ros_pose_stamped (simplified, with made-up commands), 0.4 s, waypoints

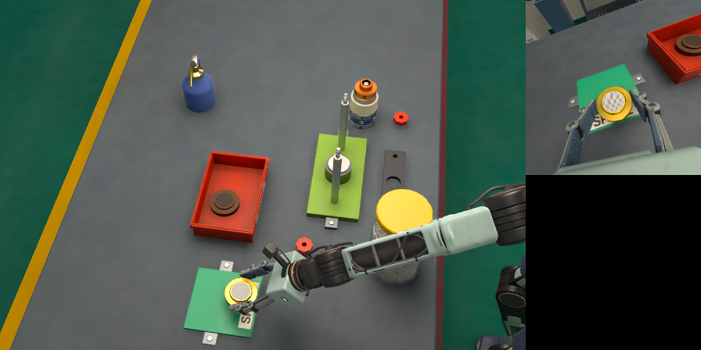R 745 340 46, 70 3 -71, 4 -100 0, 73. Camera 444 967 1416, 21 -56 -80, -95 -30 -4
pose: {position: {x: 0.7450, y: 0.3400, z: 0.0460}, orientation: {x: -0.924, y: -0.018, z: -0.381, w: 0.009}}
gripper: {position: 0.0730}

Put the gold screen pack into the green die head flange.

pose: {position: {x: 0.6938, y: 0.2839, z: 0.1616}, orientation: {x: -0.924, y: -0.019, z: -0.382, w: 0.008}}
gripper: {position: 0.0637}
